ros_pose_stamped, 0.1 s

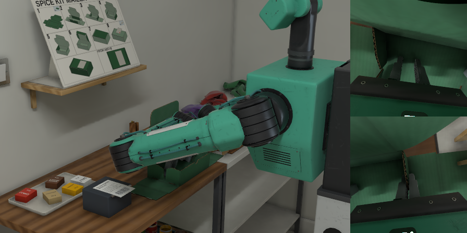R 537 -197 839, 42 0 -91, 1 -100 1, 4. L 535 -49 837, 27 0 -96, 2 -100 1, 26. Base. Camera -468 1474 1652, 51 -80 -31, -84 -54 1
right_pose: {position: {x: 0.5375, y: -0.1970, z: 0.8392}, orientation: {x: 0.976, y: 0.006, z: 0.216, w: 0.004}}
right_gripper: {position: 0.0037}
left_pose: {position: {x: 0.5348, y: -0.0490, z: 0.8369}, orientation: {x: 0.991, y: 0.010, z: 0.135, w: 0.002}}
left_gripper: {position: 0.0259}
base: {forward: 0.0000, left: 0.0000, turn_left: 0.000}

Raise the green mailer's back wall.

right_pose: {position: {x: 0.5378, y: -0.1970, z: 0.8315}, orientation: {x: 0.977, y: 0.009, z: 0.212, w: 0.004}}
right_gripper: {position: 0.0057}
left_pose: {position: {x: 0.5358, y: -0.0485, z: 0.8283}, orientation: {x: 0.991, y: 0.012, z: 0.134, w: 0.004}}
left_gripper: {position: 0.0258}
base: {forward: 0.0000, left: -0.0001, turn_left: 0.000}
